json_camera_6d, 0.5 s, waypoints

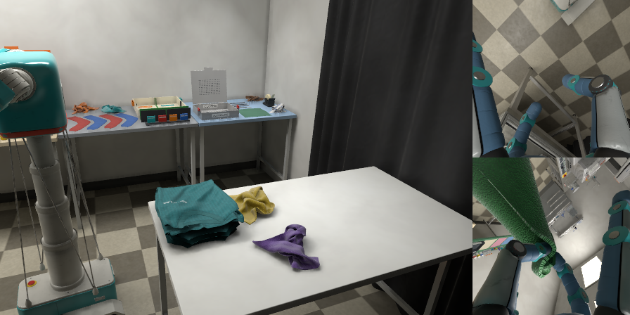R -1414 -440 1326, -81 54 -25, -34 -77 -54, 1, tips 0 -9 121, 85 0 117, 0 5 118, -75 0 122. L -1178 60 1290, -3 92 39, 88 -16 45, 40, tips 0 27 123, 95 0 110, 0 -26 123, -94 0 111. Base. Camera 1615, 3 -92 -39
{"right": {"position": [-1.414, -0.440, 1.326], "rotation": [0.485, 0.352, -0.800, -0.341, -0.766, -0.544], "gripper": 0.001, "thumb": [0.000, -0.009, 0.121], "index": [0.085, 0.000, 0.117], "middle": [0.000, 0.005, 0.118], "ring": [-0.075, 0.000, 0.122]}, "left": {"position": [-1.178, 0.060, 1.290], "rotation": [-0.474, -0.359, 0.804, 0.880, -0.164, 0.446], "gripper": 0.040, "thumb": [0.000, 0.027, 0.123], "index": [0.095, 0.000, 0.110], "middle": [0.000, -0.026, 0.123], "ring": [-0.094, 0.000, 0.111]}, "base": [0.000, 0.000, 0.000]}

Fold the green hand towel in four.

{"right": {"position": [-1.414, -0.445, 1.336], "rotation": [0.465, 0.360, -0.809, -0.344, -0.769, -0.539], "gripper": 0.000, "thumb": [0.000, 0.009, 0.108], "index": [0.085, 0.000, 0.118], "middle": [0.000, -0.018, 0.100], "ring": [-0.075, 0.000, 0.122]}, "left": {"position": [-1.184, 0.058, 1.295], "rotation": [-0.446, -0.368, 0.816, 0.895, -0.155, 0.419], "gripper": 0.040, "thumb": [0.000, 0.027, 0.123], "index": [0.097, 0.000, 0.108], "middle": [0.000, -0.026, 0.123], "ring": [-0.097, 0.000, 0.107]}, "base": [0.004, -0.003, 0.015]}
